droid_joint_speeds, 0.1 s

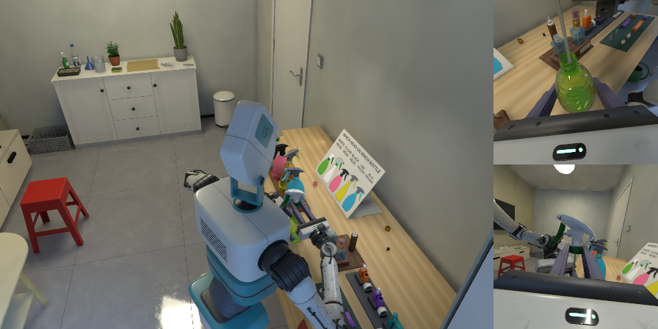R joints 18 25 -45 111 -62 28 -78, 396 111 224, 19 96 19, 98 -18 -2, 31. L joints 16 60 -42 124 -105 38 -26, 405 100 55, 34 -73 -60, -91 -42 0, 85. Torso joints 380. Base. Camera -428 -734 1239, 46 68 -57, 82 -57 -2

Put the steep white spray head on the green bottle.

[-0.25, -0.18, 0.15, -0.32, 0.16, 0.29, -0.48, 0.80, 0.00, 0.00, 0.00, 0.00, 0.00, 0.00, 0.00, 0.38, 0.000, 0.000, 0.000, 0.00]
